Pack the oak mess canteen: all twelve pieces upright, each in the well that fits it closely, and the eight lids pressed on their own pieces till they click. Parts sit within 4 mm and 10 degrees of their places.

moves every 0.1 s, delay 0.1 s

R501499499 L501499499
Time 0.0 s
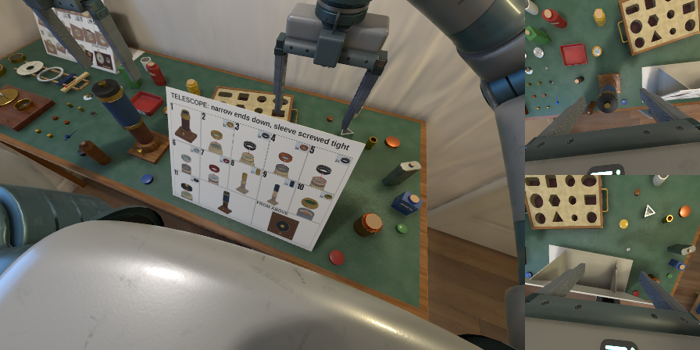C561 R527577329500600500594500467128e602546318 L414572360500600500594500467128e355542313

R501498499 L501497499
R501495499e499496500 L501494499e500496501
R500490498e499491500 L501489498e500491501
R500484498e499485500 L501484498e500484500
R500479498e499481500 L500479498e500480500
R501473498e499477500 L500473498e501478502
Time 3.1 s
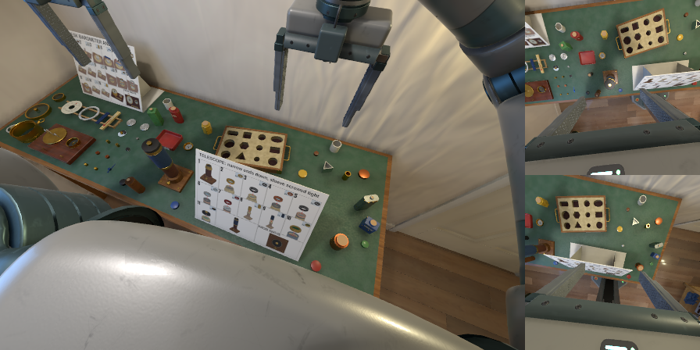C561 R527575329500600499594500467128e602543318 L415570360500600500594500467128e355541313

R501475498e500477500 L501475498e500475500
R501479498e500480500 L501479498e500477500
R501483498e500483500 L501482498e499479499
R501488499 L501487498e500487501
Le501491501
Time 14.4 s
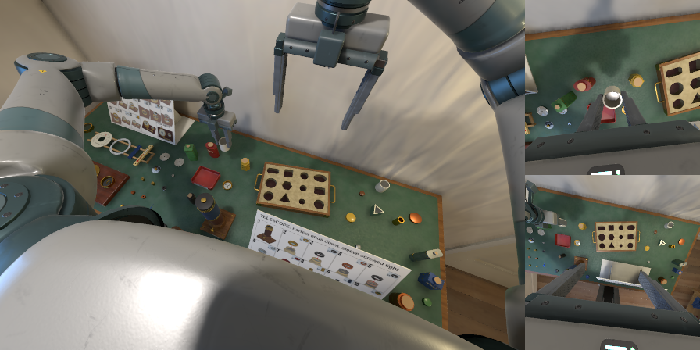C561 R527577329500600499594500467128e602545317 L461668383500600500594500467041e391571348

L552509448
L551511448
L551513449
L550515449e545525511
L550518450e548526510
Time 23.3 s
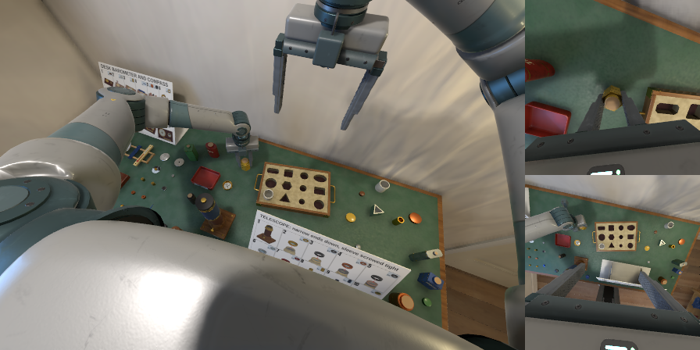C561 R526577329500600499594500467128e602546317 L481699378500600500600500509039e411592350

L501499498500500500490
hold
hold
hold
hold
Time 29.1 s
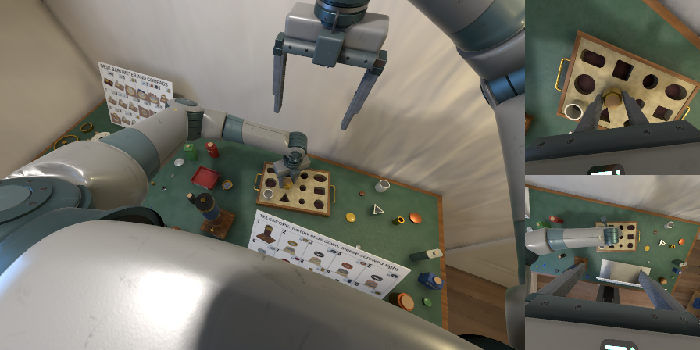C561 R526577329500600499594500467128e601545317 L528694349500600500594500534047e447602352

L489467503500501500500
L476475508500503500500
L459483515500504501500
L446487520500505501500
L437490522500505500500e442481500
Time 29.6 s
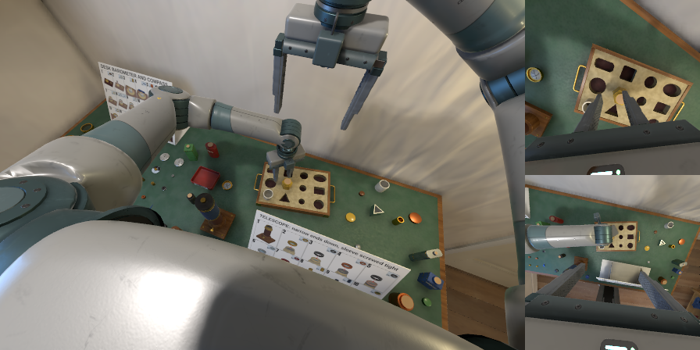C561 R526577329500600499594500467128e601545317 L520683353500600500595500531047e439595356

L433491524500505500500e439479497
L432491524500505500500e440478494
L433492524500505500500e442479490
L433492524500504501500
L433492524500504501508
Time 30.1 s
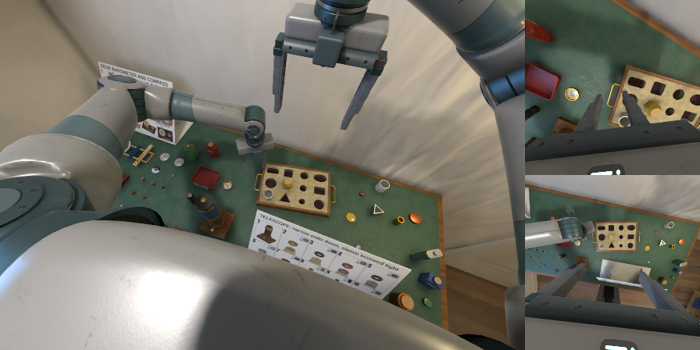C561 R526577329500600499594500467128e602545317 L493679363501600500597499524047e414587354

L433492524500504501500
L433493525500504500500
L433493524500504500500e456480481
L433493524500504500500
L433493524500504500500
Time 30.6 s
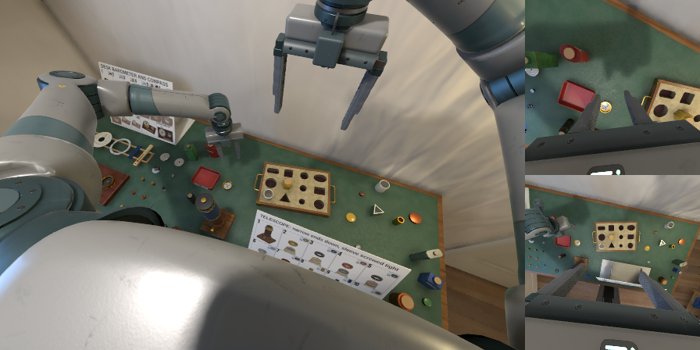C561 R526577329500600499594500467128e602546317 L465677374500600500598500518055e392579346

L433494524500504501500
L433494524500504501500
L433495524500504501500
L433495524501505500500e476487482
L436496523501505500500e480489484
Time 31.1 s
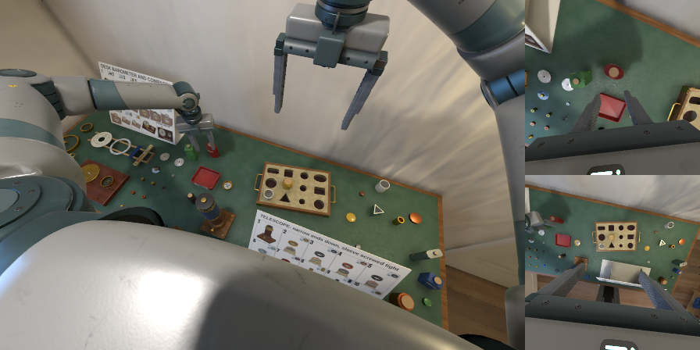C561 R527577329500600499594500467128e602546317 L437675384500600499599500512055e377572337

L444497520501505500500e485491488
L454500516500505501500
L471505510
L485508505
L496508501
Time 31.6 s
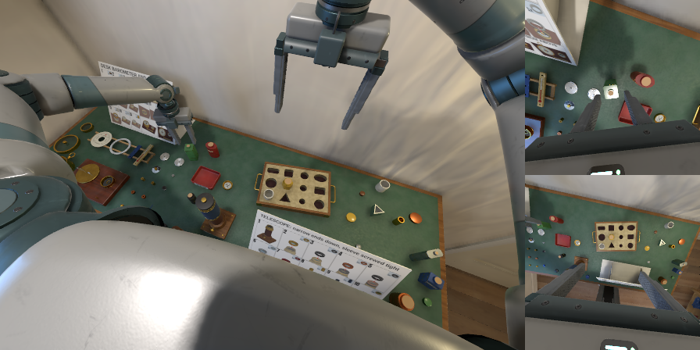C561 R527576329500600499594500467128e602545317 L418675391500600499600500506055e371568331

L500505500
L501502499501500500500
hold
L500499498
hold
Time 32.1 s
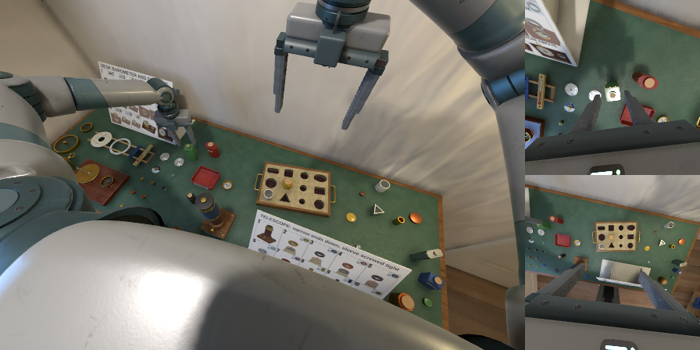C561 R527576329500600499594500467128e602545317 L417678392500600500600500505055e371570331

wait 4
L501498498
hold
hold
L501498499
hold
hold
L501504499
L501510498
L501519498
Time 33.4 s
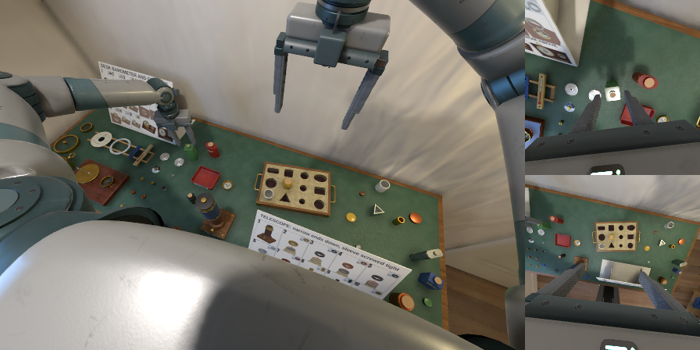C561 R527576329500600499594500467128e602545317 L417678392500600500600500505055e371570331

L501524498
L501525499
L501523499
L501516499
L500510499
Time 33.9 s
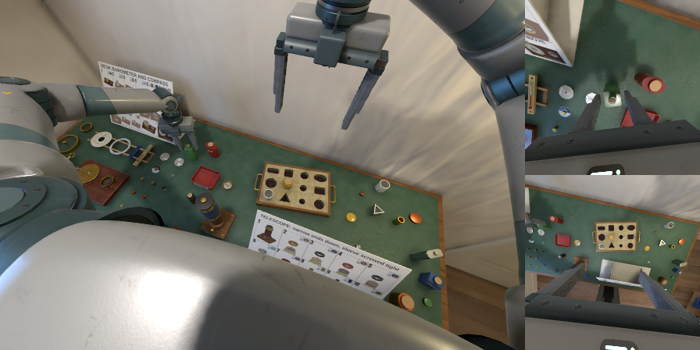C561 R527576329500600499594500467128e602545317 L417687391500600500600500505055e374574333

L500505499
L501501499
hold
L501499499500500500460
L501499499500500500460
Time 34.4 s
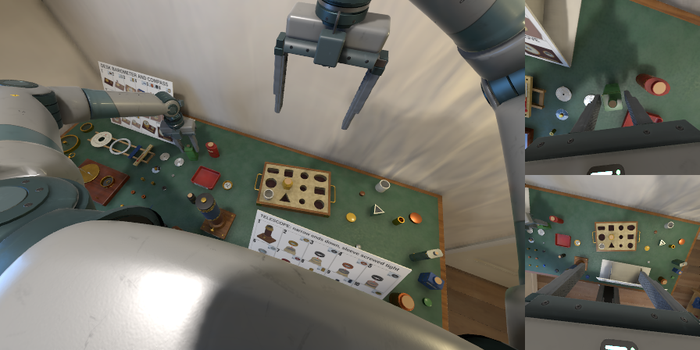C561 R527576329500600499594500467128e602545317 L417690392500600500600500505055e375576333

L501499499500500500460
L501498498500500500490
L501498498500500500490
L501498498500500500490
L500498499
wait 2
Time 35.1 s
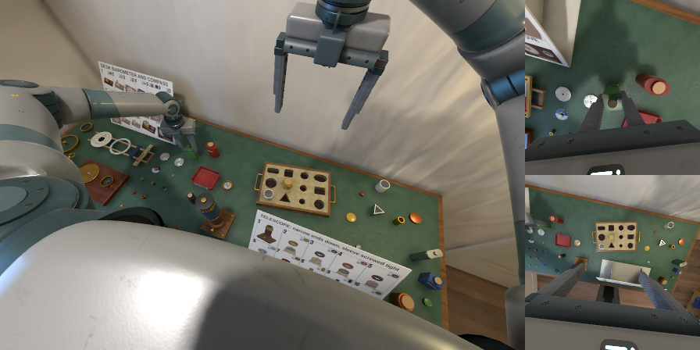C561 R527576329500600499594500467128e602545317 L417690391500600500600500505039e375576333

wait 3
L501491499
L501482498
L502466498e493484498
L504452497500501500500e490479496
L513442496e491476497
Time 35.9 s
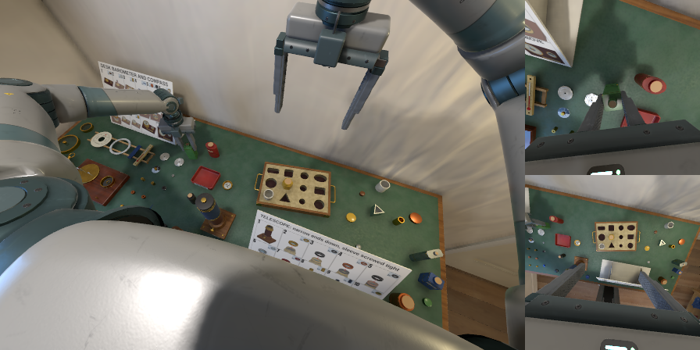C561 R527576329500600499594500467128e602545317 L417686391500600500600500505039e374574332

L525440493500503500500e495479500
L539447490500503500500e503484507
L550457487499504500500
L559468485499504500500
L564477484499504500500
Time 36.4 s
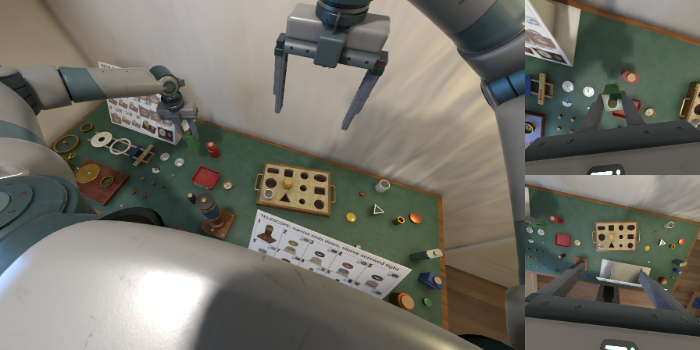C561 R527577329500600499594500467128e603546317 L428664389500600500600500502039e372565333

L566485483500504500500
L568491483500503500500
L568496483500503500500e540509529
L569500482500503500500e545510530
L569503483500503499500e546511528
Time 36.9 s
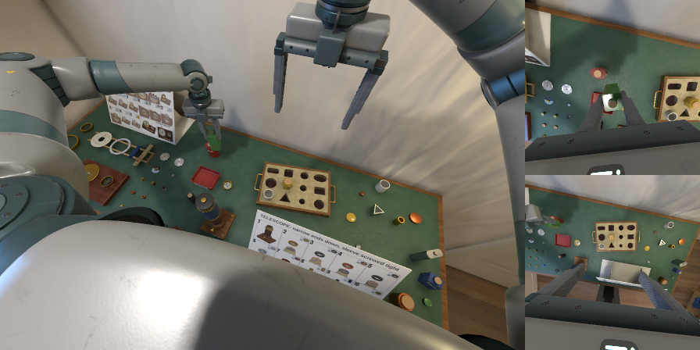C561 R527576329500600499594500467128e602545317 L455658383500600500600500497039e383567343

L568505483500503499500e550513527
L568507483500503499500e553515525
L567509482500503500500e555515523
L567511482500503500500e559517521
L567512483500503500500e560517518
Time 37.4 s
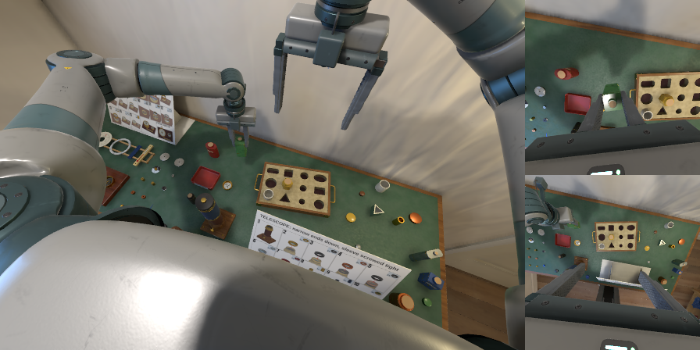C561 R526577329500600499594500467128e602545317 L482661377500600499600500492039e403572354

L567513483500503499500e561517515
L567514483501503499500
L566516483501504499500
L565517484501504500500
L561518485500504500500
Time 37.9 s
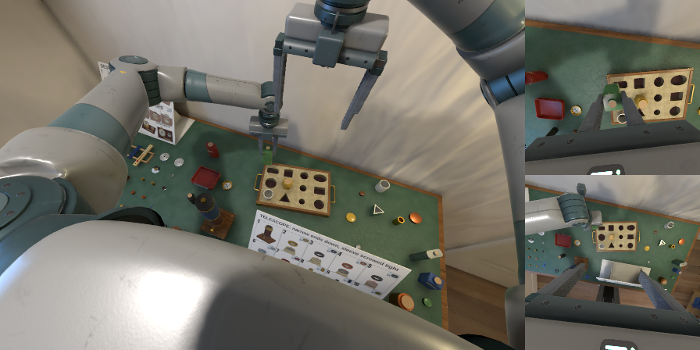C561 R526577329500600499594500467128e601545317 L510667370500600500599500488039e428579360

L554518486500504500500
L541519489e542515496
L527520492501503499500e529512496
L514519496
L505515498
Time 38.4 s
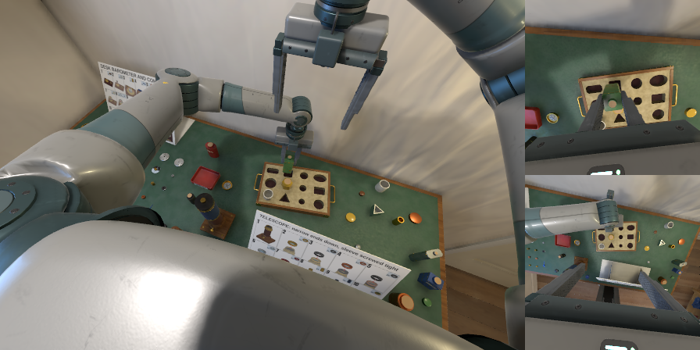C561 R526577328500600499594500467128e601545317 L530676365499600499599500483039e448586359

L501510499
L500505499
L500502499
hold
hold
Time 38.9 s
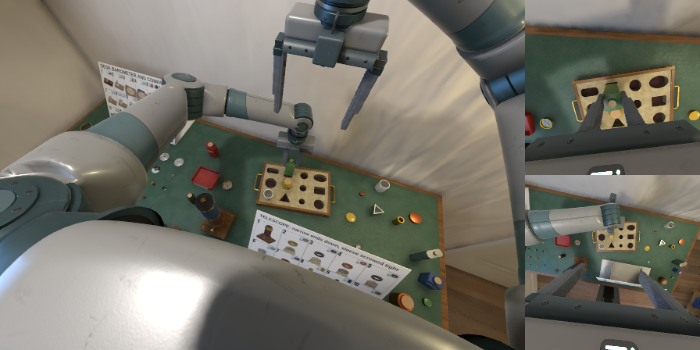C561 R526577328500600499594500467128e601545317 L532680365500600500598500482039e450589359

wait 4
L499499499
hold
hold
hold
L500501499500499500500
L499504499
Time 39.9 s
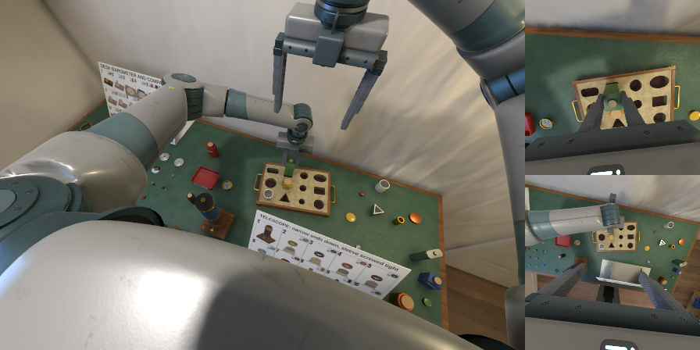C561 R526577329500600499594500467128e601545317 L531681365500600500598500482039e450589359

L499506499
L500506499
L500506499
L500506499
L500506499
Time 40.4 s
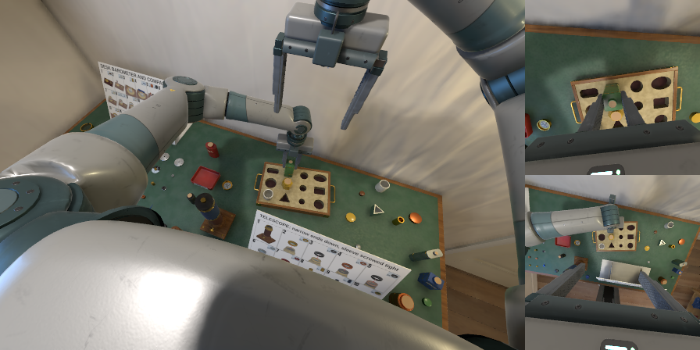C561 R526577329500600499594500467128e601545317 L531684365500600500598500483039e450590358

L500505499
L500503499
hold
hold
hold
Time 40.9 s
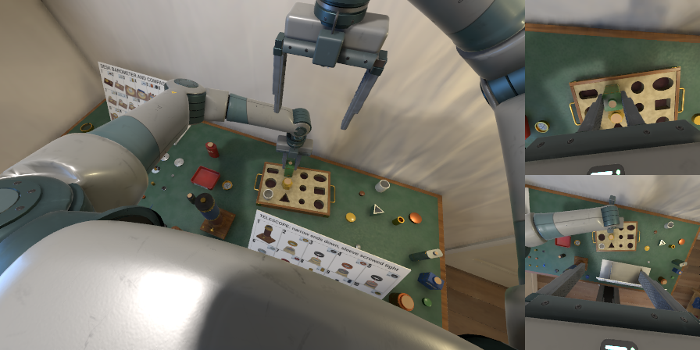C561 R526577329500600499594500467128e601545317 L531686366500600500598500483039e450592357

L499503499
L499506499500500500510
L499506499500500501507
L500503499
hold
hold
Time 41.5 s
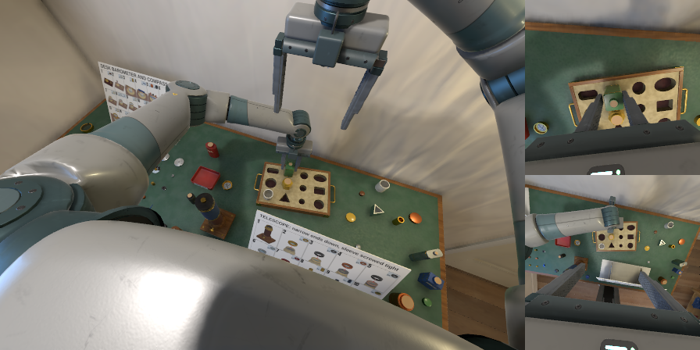C561 R526577329500600499594500467128e601545317 L531688366500600500598500483046e451593357

hold
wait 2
R506504498e511497495 L500491499
R514511498e523492489 L500483499
R527522497e539488480 L500471499
R539532496500501500500e552486471 L499464497
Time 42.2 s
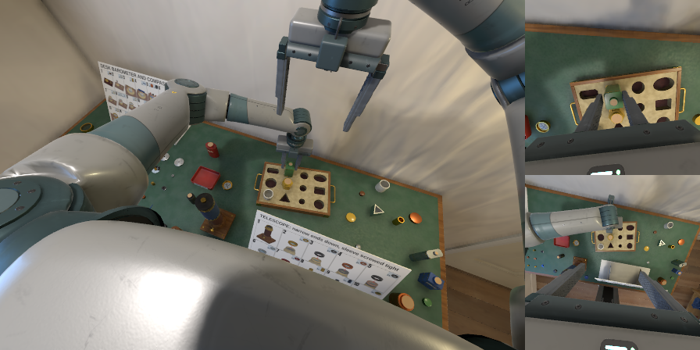C561 R528578328500600499594500467128e604544316 L531686366500600500598500483046e451592357

R549540495500502500500e561483462 L490465495500502500500
R554543495e560484458 L479471492500505500500
R556545495500503501500e555498458 L461477487500508500500
R555545495 L447480483500510500500
R554546495500503500500 L437482481500510500500
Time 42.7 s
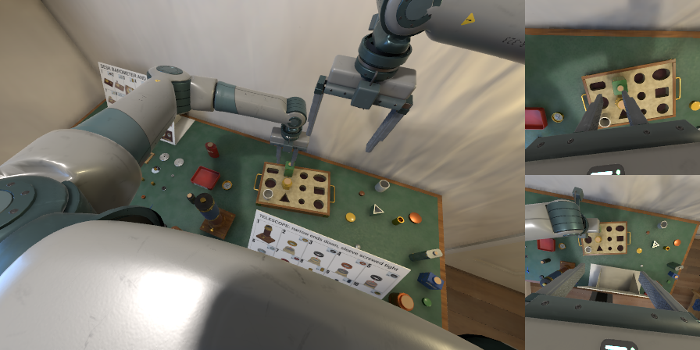C561 R546594328500600500594500465128e625538302 L525673364500600500598500478046e442585360

R554546495500503500500 L433483479499510500500e437483495
R555546495 L432485479499509500500
R556546495500503500500 L432486478499508501500
R556547495 L432488478499508501500
R556547496500503499500 L432489478499508501500
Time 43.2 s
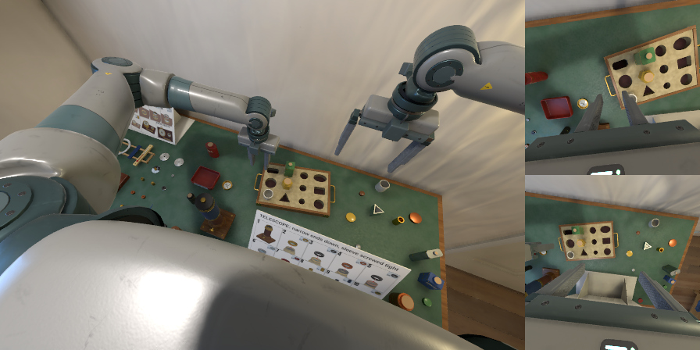C561 R572615326499600499592501461128e644551285 L496666355501600501593500464046e416578358

R555546496 L431491478499508501500
R555546496500503499500 L431493477500507501500e438483471
R555546496 L431495477500507500500
R556546495501503499500 L431496478500507500500
R556547495501503499500 L431500478499508500500
